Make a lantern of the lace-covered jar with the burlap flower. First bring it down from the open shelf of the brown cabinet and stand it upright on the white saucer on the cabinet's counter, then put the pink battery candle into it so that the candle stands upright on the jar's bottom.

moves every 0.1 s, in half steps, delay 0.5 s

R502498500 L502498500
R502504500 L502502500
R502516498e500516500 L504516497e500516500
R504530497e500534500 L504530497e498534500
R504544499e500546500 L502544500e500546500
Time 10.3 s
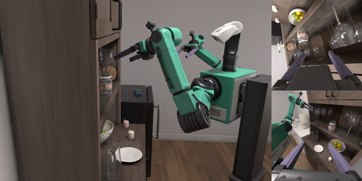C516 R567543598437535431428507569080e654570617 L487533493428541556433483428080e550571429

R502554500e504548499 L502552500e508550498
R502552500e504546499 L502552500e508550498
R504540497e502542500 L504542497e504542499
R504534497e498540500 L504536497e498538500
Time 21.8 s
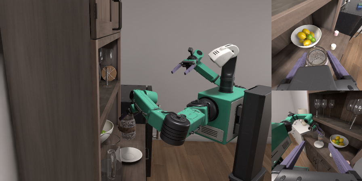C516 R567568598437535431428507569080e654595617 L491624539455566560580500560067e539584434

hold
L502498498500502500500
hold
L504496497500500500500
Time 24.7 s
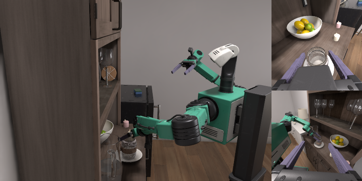C516 R567568598437535431428507569080e654595617 L493641533452559565581500559080e547582430

L495520599498498498497
L503524599498498498500
L505528599498498498497
L507530598496498499500
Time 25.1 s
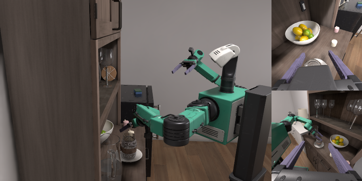C516 R567568598437535431428507569080e654595617 L491636548453561564580500559073e528588442

L509532598496498499500
L509532598498498498500e483518611
L511532598498498498495e493514609
L511532596498500498500
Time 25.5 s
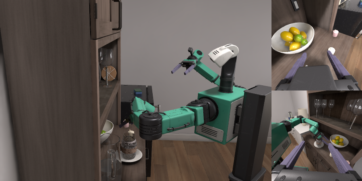C516 R567568598437535431428507569080e654595617 L489641570454564562580499560067e512593464

L509532596498500498500
L508532594498500498500
L508530590498500498496
L506526574498500498500
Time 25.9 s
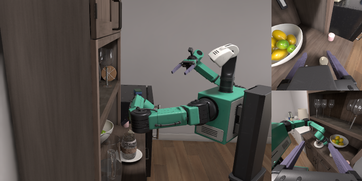C516 R567568598437535431428507569080e654594617 L490648592454566559579500562062e508597488

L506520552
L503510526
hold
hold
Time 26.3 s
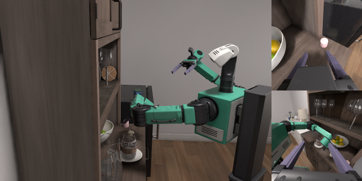C516 R567568598437535431428507569080e654595617 L492655613455569557578500562058e513600510

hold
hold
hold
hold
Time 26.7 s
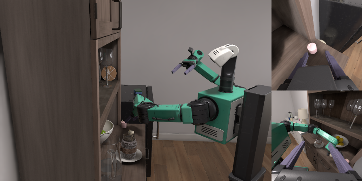C516 R567568598437535431428507569080e654595617 L493658623455570556578500562058e517602518

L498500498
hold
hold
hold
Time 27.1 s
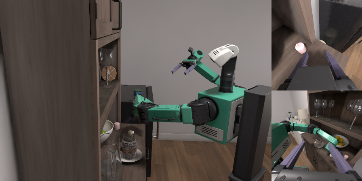C516 R567568598437535431428507569080e654595617 L493659623455569557578500562058e517602518

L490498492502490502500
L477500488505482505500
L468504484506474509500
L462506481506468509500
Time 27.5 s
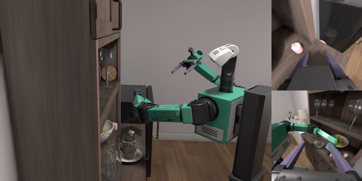C516 R567568598437535431428507569080e654595617 L492659623455569557578500562058e517602518

L457506480508466511500
L457506478509466513500
L455506478508466511500e520498531
L454510483508468511500e528492537
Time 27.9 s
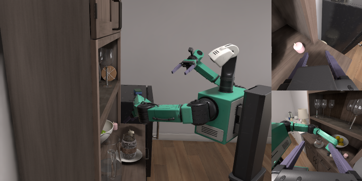C516 R567568598437535431428507569080e654595617 L489659622449567554572500569058e517602519

L450518496506478509500e537498544
L450528506503488504500e547504552
L457526510e548512548
L467516511e547516540
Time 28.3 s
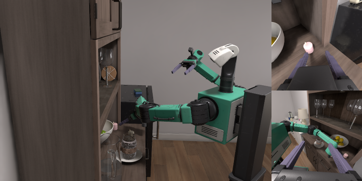C516 R567568598437535431428507569080e654595617 L480661618432560542553501585058e520603524

L484510503e534510526
hold
hold
L501498496500500502460
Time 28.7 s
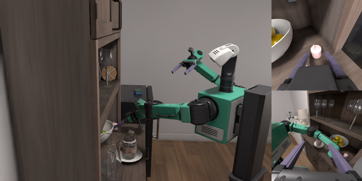C516 R567568598437535431428507569080e654595617 L469666618423555534540500592058e529603533

L501498496500500502460
L503498495500500500460
L501496496500500500460
L501496496502500500490
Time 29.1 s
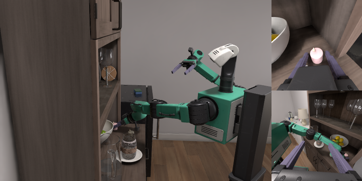C516 R567568598437535431428507569080e654595617 L466668619424555534540500591058e533604536

L501498496502500500490
L501494496500500500490
L503482495
L501470496
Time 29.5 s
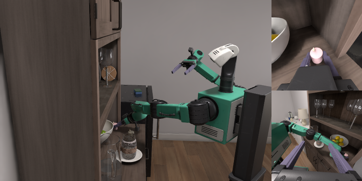C516 R567568598437535431428507569080e654595617 L466668620423554534540500592037e533604536

L501476494
hold
hold
hold
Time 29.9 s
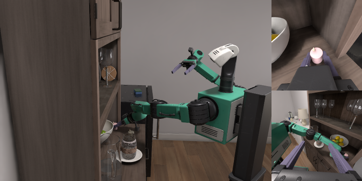C516 R567568598437535431428507569080e654595617 L466668620423554534540500592037e532604536

hold
hold
hold
L503496493
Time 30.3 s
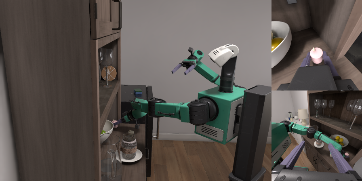C516 R567568598437535431428507569080e654595617 L466664619423554534540500592037e530602535

hold
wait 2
L524498489500496500500e499492504
L549498482500490500500
L570498470500482500500
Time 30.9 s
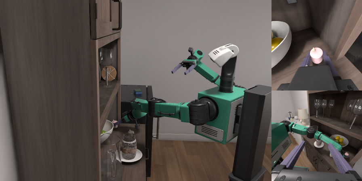C516 R567568598437535431428507569080e654595617 L466664619423554534540500592037e530602534

L584498463500478500500
L591500456500476500500
L590500452498474500500
L586500450498474500500
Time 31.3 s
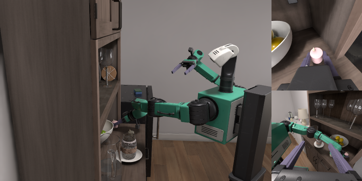C516 R567568598437535431428507569080e654595617 L469664618423554533539500592037e528600534

L582500453500476500500
L564504461500482500500
L543508471498488500500
L523514483
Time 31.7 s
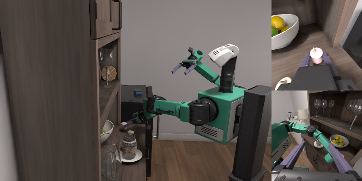C516 R567568598437535430428507569080e654595617 L487664611419554521524499597037e529597535

L511518492500496500517
L503512495
hold
hold
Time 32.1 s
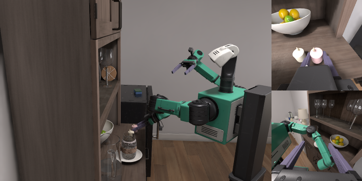C516 R567568598437535430428507569080e654595617 L502665603416554509510500599037e532598537

L500496498500500498500
L502490498500498490500
L501484496502496481500
L503478493502494471500
